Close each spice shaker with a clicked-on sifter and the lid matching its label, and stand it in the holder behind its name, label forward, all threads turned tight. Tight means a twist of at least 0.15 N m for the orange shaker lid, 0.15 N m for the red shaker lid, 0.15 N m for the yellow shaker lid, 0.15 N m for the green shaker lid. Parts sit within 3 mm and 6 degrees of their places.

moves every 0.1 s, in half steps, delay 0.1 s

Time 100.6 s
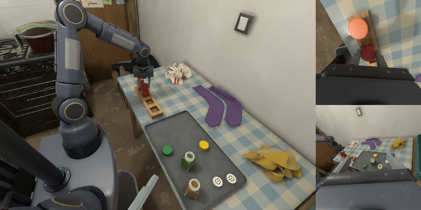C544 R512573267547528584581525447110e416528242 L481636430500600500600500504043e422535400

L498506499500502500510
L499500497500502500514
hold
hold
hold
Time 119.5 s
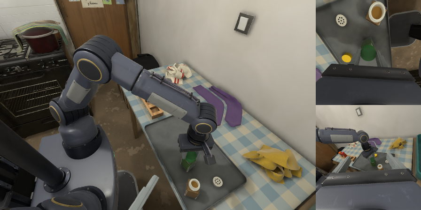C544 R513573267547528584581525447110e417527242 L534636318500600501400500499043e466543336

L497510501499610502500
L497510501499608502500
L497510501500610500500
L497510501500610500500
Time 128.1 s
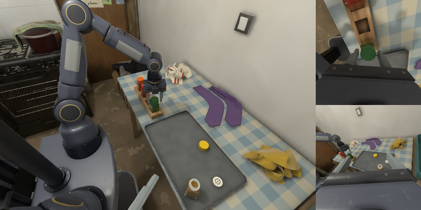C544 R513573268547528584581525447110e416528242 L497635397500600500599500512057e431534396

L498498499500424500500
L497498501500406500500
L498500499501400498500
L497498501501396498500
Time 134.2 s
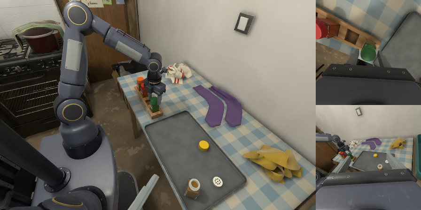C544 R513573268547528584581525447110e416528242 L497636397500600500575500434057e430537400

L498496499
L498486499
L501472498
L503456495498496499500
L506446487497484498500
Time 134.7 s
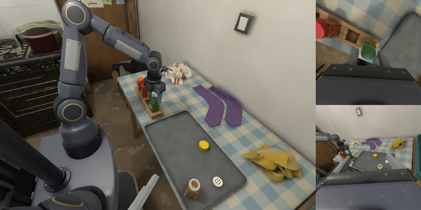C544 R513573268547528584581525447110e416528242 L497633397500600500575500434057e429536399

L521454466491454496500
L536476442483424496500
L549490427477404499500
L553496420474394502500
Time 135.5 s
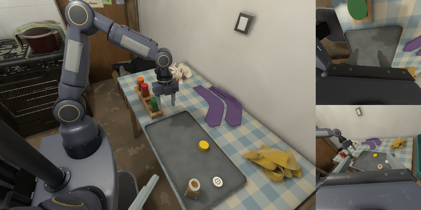C544 R513573268547528584581525447110e416528242 L514624373510597479593498538057e436535394

L553498420464396522500
L554496418461396527493
L555494417458400530500
L553496417457402532500
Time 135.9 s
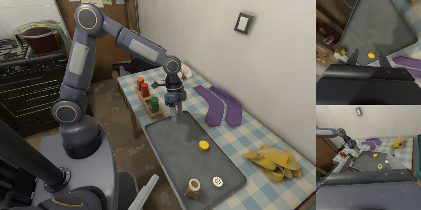C544 R513573268547528584581525447110e416528242 L525623356517592464538528588057e445536390

L552496419454404537500
L553496420452404540500
L552494422451410544500
L552494419449412548500
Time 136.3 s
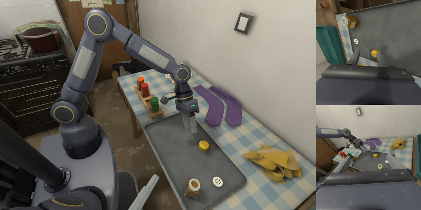C544 R513573267547528584581525447110e416528242 L537623338525583450464556575050e455539383

L554494418447414554500
L554494418446418555500
L552498422445422557500
L550506425445426557500
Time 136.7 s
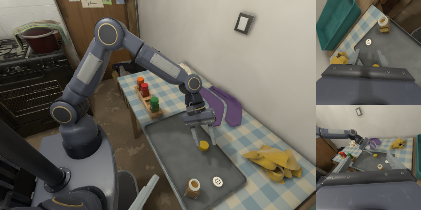C544 R513573267547528584581525447110e416528242 L549622321530572438414548514050e464543375

L540524436451440552500
L533540450461454541500
L520536470475472527500
L508522484487486513500
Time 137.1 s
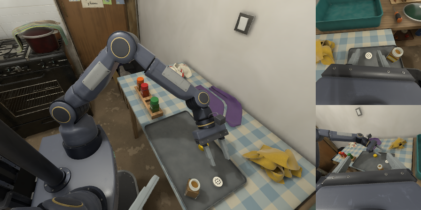C544 R513573267547528584581525447110e416528242 L559627307535561429408509462050e474550370

L501506496495494504500
hold
hold
hold
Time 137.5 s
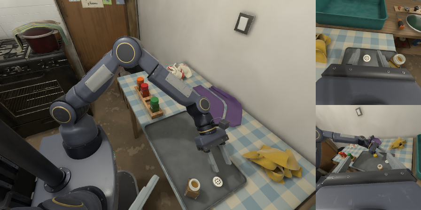C544 R513573267547528584581525447110e416528242 L560630305536559428411500455050e476553369

L499500502
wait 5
L496496502
hold
hold
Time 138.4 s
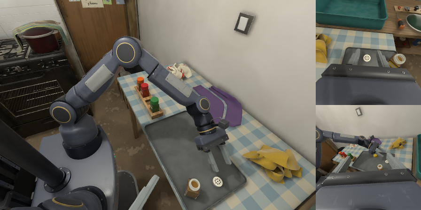C544 R513573267547528584581525447110e416528242 L560630305536559428411500455050e476553369

hold
L499514497
L502534494
L505564489
L507588483
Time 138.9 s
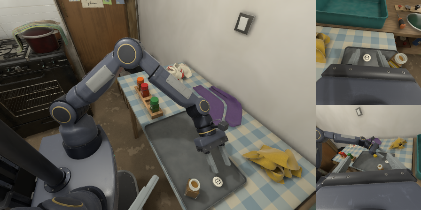C544 R513573267547528584581525447110e416528242 L560633304536559428411500455050e478555370

L508590481
L504576486
L501550491
L501524496498500499460
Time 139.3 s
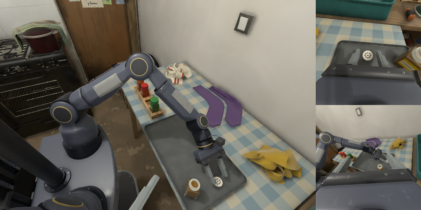C544 R513573267547528584581525447110e416528242 L562651301536559428410500456050e486567370

L499510497498500499460
L497504501500500500460
L497500501
L499498502500500500460
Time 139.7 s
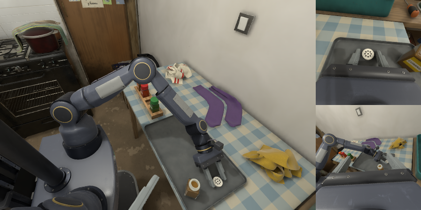C544 R513573267547528584581525447110e416528242 L562655300536559427410500455042e487571370

L499498502500500500490
L499498502500500500490
L497498501500500500490
hold
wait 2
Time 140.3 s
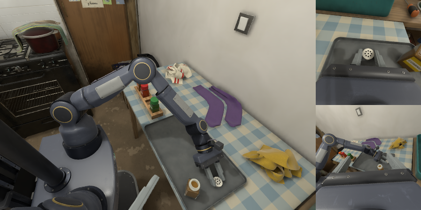C544 R513573267547528584581525447110e416528242 L562655300536559428410500456036e487571370

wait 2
L497492501
L494480501
L481458504498504499500
L463434509495510497500
L434420516491516496500
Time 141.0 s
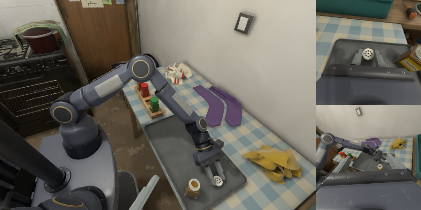C544 R513573267547528584581525447110e416528242 L561651300535558427410500456036e486567371

L409416521488522497500
L400424524485524497500
L401434523485524497500
L417452519486520496500
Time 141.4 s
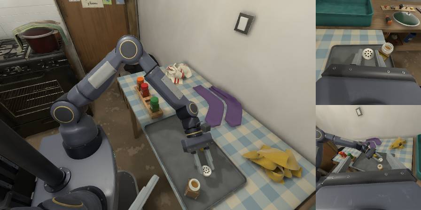C544 R513573267547528584581525447110e416528242 L544635305527552419405500469036e475556382

L438468514489514495500
L461484508492508497500
L479494503
L492498502500502500500
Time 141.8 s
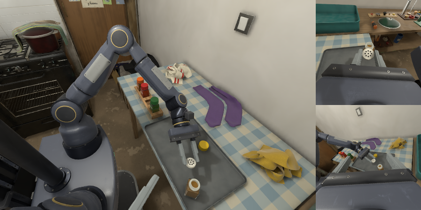C544 R513573268547528584581525447110e416528242 L531627308519544412402500479036e467552389

L497498501500502500500
hold
hold
hold
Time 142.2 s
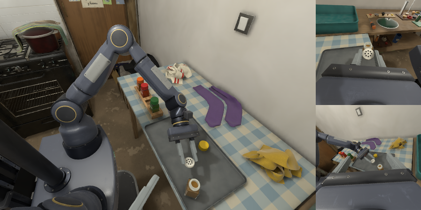C544 R513573267547528584581525447110e416528242 L530627308518544412402500480036e467552390

L502500479491500499500
L507502461485500497500
L509506453485500497500
L508506455489500498500
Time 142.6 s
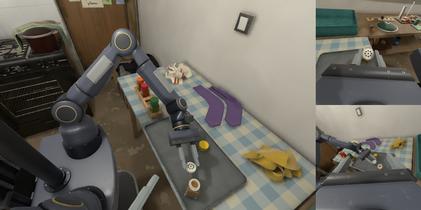C544 R513573267547528584581525447110e416528242 L532628303518538409402500480036e470555390

L506508463494500498500
L504508469
L503508478
L501508484
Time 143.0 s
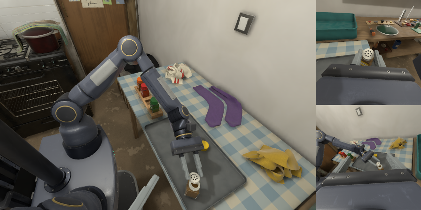C544 R513573267547528584581525447110e416528242 L533630295519534408402500480036e475561389

L499506490
L498504492
L500500493
L500500493503500499500
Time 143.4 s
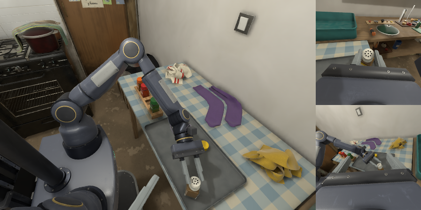C544 R513573267547528584581525447110e416528242 L534631293519534408402500480036e477562388

L499502494515500503500
L498504496530500506500
L498504496534500506500
L498506499532498507500
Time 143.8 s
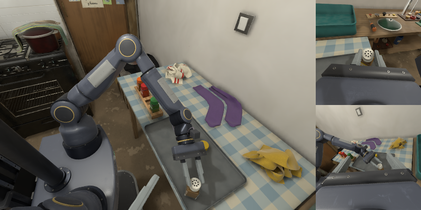C544 R513573267547528584581525447110e416528242 L534632291517547414402500480036e476557381

L499508502521498504500
L498508503512500501500
L498512503
L496516502
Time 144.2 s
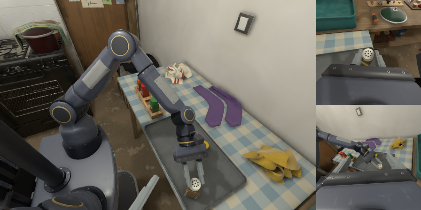C544 R513573267547528584581525447110e416528242 L534633291517558421402501480036e473550372

L496518502
hold
hold
L497508501503500502516
L497502501503500502521
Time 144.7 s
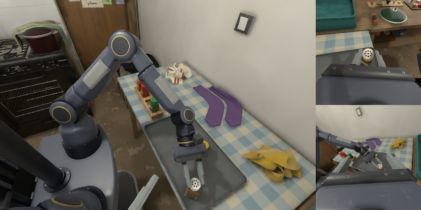C544 R512573267547528584581525447110e416528242 L534634292517557420402501480036e474551373

L497500501
hold
hold
hold
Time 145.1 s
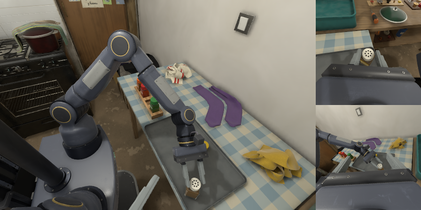C544 R513573267547528584581525447110e416528242 L534634292517559421402500480050e473550372

hold
L497496501
L496484502
L500472507505504496500
L509462526518516483500
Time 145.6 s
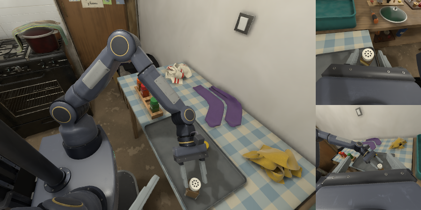C544 R513573267547528584581525447110e416528242 L534633292516559421402500480057e473549371

L522462550534532470500
L534478578552552458500
L544498597564568454500
L547512606568580456500
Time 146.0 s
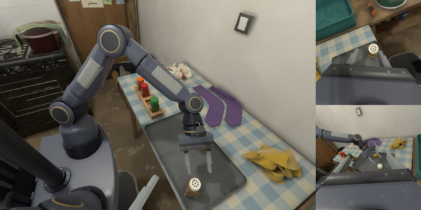C544 R513573267547528584581525447110e416528242 L538626302513573433403522505057e468543366

L548524609568586463500
L547552610567592472500
L546574605562590483500
L537580592552580494500
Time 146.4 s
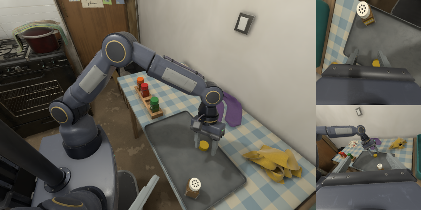C544 R513573267547528584581525447110e416528242 L549632324506595469435527571057e474548360

L529570572542564499500
L517548547526542501500
L508526524513524502500
L502508511
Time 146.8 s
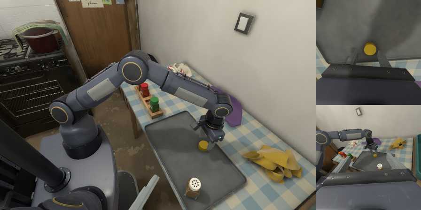C544 R513573267547528584581525447110e416528242 L556646340500600498476502597057e483560355

hold
L497500501
hold
hold
hold
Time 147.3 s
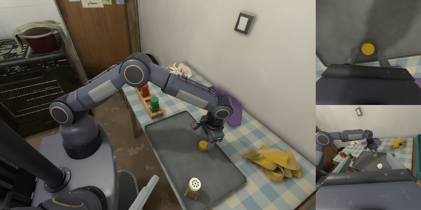C544 R513573267547528584581525447110e416528242 L556647341500600500480500598057e484561355

L498520499
L497540498
L498544499
L499532502501500498460
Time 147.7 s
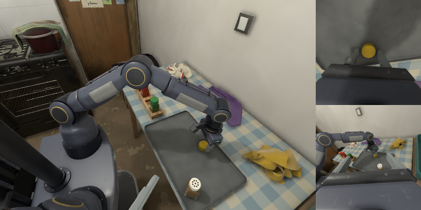C544 R513573267547528584581525447110e416528242 L556653340500600500480500598057e485563355

L499516502501500498460
L497506501500500500460
hold
L497500501500500500460
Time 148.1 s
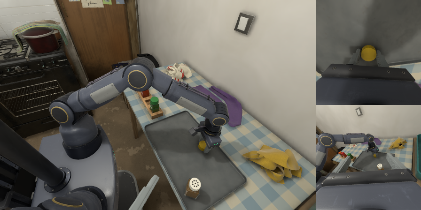C544 R513573267547528584581525447110e416528242 L556656340500600500480500598044e486565354

L497498501500500500490
L497498501500500500490
L499498502500500500490
hold
hold
L497500501
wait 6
L497492501
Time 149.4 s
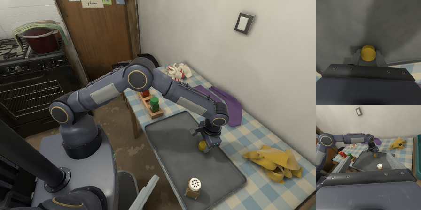C544 R513573267547528584581525447110e416528242 L556656340500600500479500598043e486565354

L497482498498498499500
L492458487496490499500
L481438471494476501500
L467424445489452505500
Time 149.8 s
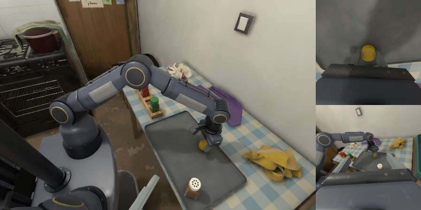C544 R513573267547528584581525447110e416528242 L555650338500600498474502597043e485563355

L456418422484432509500
L447418407482420512500
L446430404483420515500
L450444409484422516500
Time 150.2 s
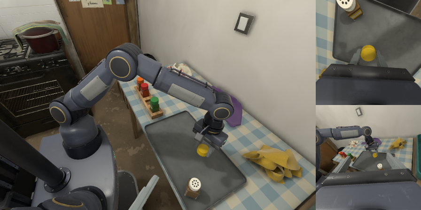C544 R513573267547528584581525447110e416528242 L546634321497599487431507572043e477552350

L454458417486428517500
L461474433487442516500
L470488451491458513500
L481496471494474508500
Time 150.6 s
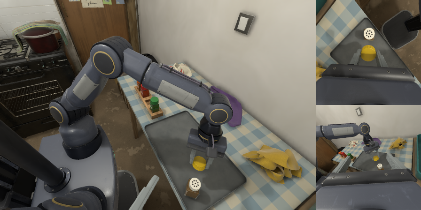C544 R513573267547528584581525447110e416528242 L537626305494597476405502531043e471545344

L491498484498488503500
L495498497497496501500
L497498501
hold
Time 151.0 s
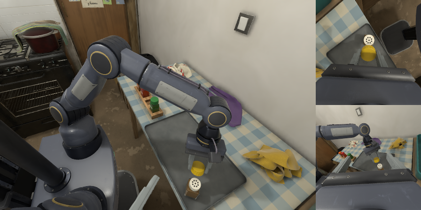C544 R513573267547528584581525447110e416528242 L536626302494596473403500522043e469545343

hold
hold
L493508486
L489518469
L488522463
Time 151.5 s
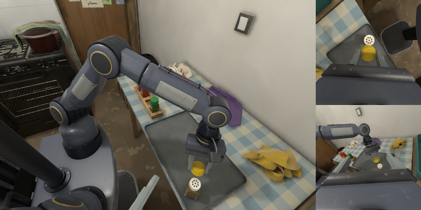C544 R513573267547528584581525447110e416528242 L536627301494596473403500522043e470545342

L491518470
L492510480
L494506487
L495504489
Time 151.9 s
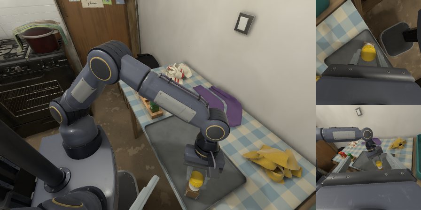C544 R513573267547528584581525447110e416528242 L534631294494596473403500523043e470546339

L496502492503500499500
L496500495515500496500
L497502498529500493500
L497504501534500492500
